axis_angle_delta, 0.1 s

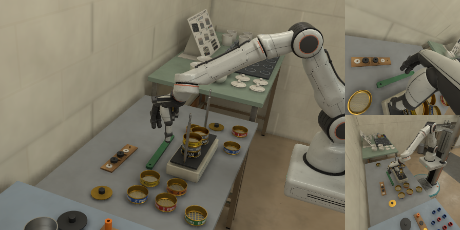R 694 137 925, -1 -1 -100, 71 -71 0, 96, tips 22 8 177, 34 125 178, 9 125 178, -14 57 93, -31 56 83. Base. Camera 223 1408 1688, 29 -84 -45, -93 -37 9

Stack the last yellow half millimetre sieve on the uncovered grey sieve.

position: 0.3 4.9 -3.5; rotation: 0.45 -0.87 0.21 0.6; gripper: 9.6; thumb: 0.0 0.0 0.0; index: 0.0 0.0 0.0; middle: 0.0 0.0 0.0; ring: 0.0 0.0 0.0; little: 0.0 0.0 0.0
base: 0.0 0.0 0.0
